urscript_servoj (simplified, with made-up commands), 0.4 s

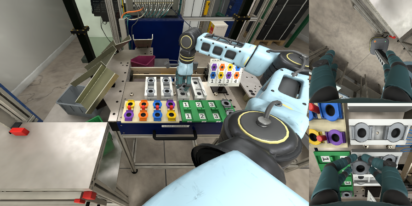R joints 78 93 -76 103 91 -91 52, 392 -485 83, 0 0 -100, 75 -66 0, 8, tips 19 -14 128, 19 10 126, -19 28 131, -19 -28 131. L joints 7 145 2 69 -39 115 -102, 327 464 448, 0 0 -100, 0 -100 0, 112, tips 19 66 131, 19 -66 131, -19 -66 131, -19 66 131. Torso joints 706. Base. Head -42 48. Camera 111 -53 504, 50 -45 -75, -67 -74 0
right: servoj([1.3543, 1.6174, -1.3304, 1.7939, 1.5852, -1.5875, 0.8998])
right: rq_move(238)
right: set_thumb([0.019, -0.014, 0.128])
right: set_index([0.019, 0.010, 0.126])
right: set_middle([-0.019, 0.028, 0.131])
right: set_ring([-0.019, -0.028, 0.131])
left: servoj([0.1303, 2.5282, 0.0264, 1.2076, -0.6764, 2.0083, -1.7757])
left: rq_move(0)
left: set_thumb([0.019, 0.066, 0.131])
left: set_index([0.019, -0.066, 0.131])
left: set_middle([-0.019, -0.066, 0.131])
left: set_ring([-0.019, 0.066, 0.131])
set_torso([0.706])
set_base([0.000, 0.000, 0.0000])
set_head([-0.7316, 0.8395])

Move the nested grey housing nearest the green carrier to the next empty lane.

right: servoj([1.3966, 1.8280, -1.3749, 1.9782, 1.6218, -1.5769, 0.8769])
right: set_index([0.019, 0.010, 0.127])
right: set_middle([-0.019, 0.009, 0.126])
right: set_ring([-0.019, -0.009, 0.126])
left: servoj([0.1328, 2.5272, 0.0255, 1.2100, -0.6768, 2.0079, -1.7752])
set_head([-0.7303, 0.8383])
